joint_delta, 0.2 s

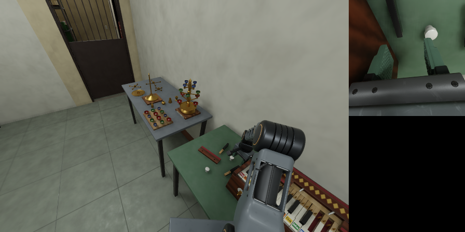R joints 25 45 95 0 40 -145, 507 -211 92, 1 -1 -100, 87 49 0, 53. Torso joints 472. Base. Camera 26 170 792, 78 4 -62, 5 -100 0

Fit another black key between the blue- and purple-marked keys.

R500516497500487505500 B500500500
